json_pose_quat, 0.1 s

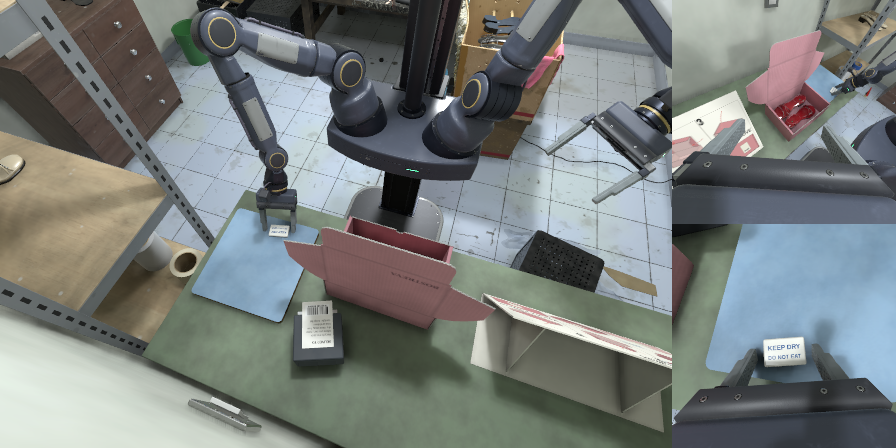R 449 -272 31, 48 13 -87, 26 -97 0, 78. L 351 363 420, 54 -58 -61, -69 -72 7, 110. Base. Camera 880 119 933, -47 -22 -85, -35 94 -5
{"right": {"position": [0.449, -0.272, 0.031], "rotation": [0.034, -0.958, -0.126, -0.257], "gripper": 0.078}, "left": {"position": [0.351, 0.363, 0.420], "rotation": [0.194, 0.839, -0.321, 0.395], "gripper": 0.110}, "base": [0.000, 0.000, 0.000]}

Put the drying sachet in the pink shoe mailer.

{"right": {"position": [0.449, -0.271, 0.032], "gripper": 0.075}, "left": {"rotation": [0.193, 0.839, -0.321, 0.396]}}
